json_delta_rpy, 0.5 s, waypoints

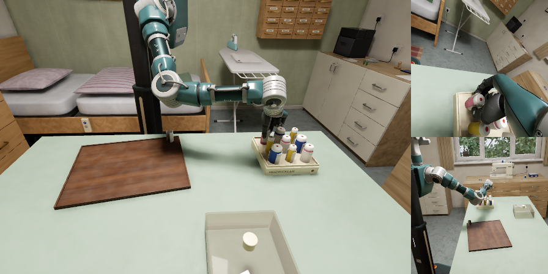R 545 -287 85, 0 0 -100, 29 96 0, 28, tips 15 25 124, 24 69 126, 6 68 125, -10 42 56, -22 42 51. Base. Camera 473 -997 487, -19 82 -54, 97 24 3

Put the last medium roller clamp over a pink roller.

{"arm": {"position": {"x": 0.2, "y": 0.4, "z": -13.2}, "rotation": {"roll": -0.1, "pitch": -0.1, "yaw": 0.0}, "grip": 0.13, "thumb": {"thumb_x": 0.9, "thumb_y": 10.2, "thumb_z": -2.6}, "index": {"index_x": -0.4, "index_y": -5.3, "index_z": -1.7}, "middle": {"middle_x": -0.1, "middle_y": -4.1, "middle_z": -1.2}, "ring": {"ring_x": -0.1, "ring_y": -0.1, "ring_z": -0.2}, "little": {"little_x": 0.8, "little_y": -0.9, "little_z": 0.7}}}
